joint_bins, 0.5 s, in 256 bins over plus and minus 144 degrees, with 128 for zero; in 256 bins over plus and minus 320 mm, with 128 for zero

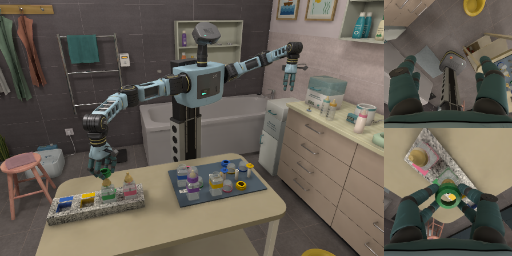R joints 96 94 -98 48 -89 89 -158, 267 -751 178, 0 0 -100, 37 -93 0, 32, tips 19 -24 131, 19 25 131, -19 25 131, -19 -23 131. L joints 130 70 -106 99 -73 109 -29, 428 363 369, 0 0 -100, 52 -86 0, 112, tips 19 66 131, 19 -66 131, -19 -66 131, -19 66 131. Torso joints 723. Base. Camera 1119 -1019 757, -68 60 -42, 66 75 0

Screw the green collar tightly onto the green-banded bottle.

124 127 123 128 134 122 127 40 128 128 128 128 128 128 128 128 128 128 128 128 128 128 128 128 128 128 128 255 128 128 128 128 128 128 128 128 128 128 128 128 128 128 128 128
